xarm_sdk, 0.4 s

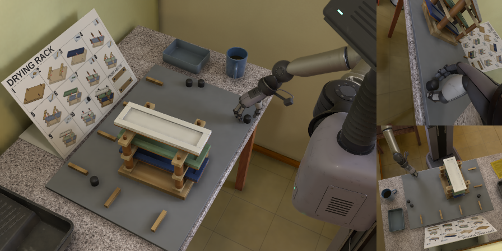R 292 -396 34, 0 0 -100, 87 49 0, 37, tips 13 14 105, 20 64 105, 5 64 105, -8 34 55. Base. Camera 208 558 1055, 19 -63 -75, -95 -31 1
arm.set_servo_cartesian([291.6, -396.3, 34.3, 179.8, -0.1, 119.4])
arm.set_gripper_position(392)
arm.move_thumb(12.5, 14.4, 104.5)
arm.move_index(20.1, 64.1, 105.2)
arm.move_middle(5.1, 64.4, 105.1)
arm.move_ring(-8.1, 33.5, 55.2)
base.move(0.0, 0.0, 0.0)

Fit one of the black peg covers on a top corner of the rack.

arm.set_servo_cartesian([291.6, -396.3, 29.3, 179.8, 0.0, 119.4])
arm.set_gripper_position(363)
arm.move_thumb(12.6, 17.0, 104.5)
arm.move_index(20.1, 61.5, 105.2)
arm.move_middle(5.2, 61.8, 105.1)
arm.move_ring(-8.1, 33.6, 55.0)
base.move(0.2, 0.0, 0.0)
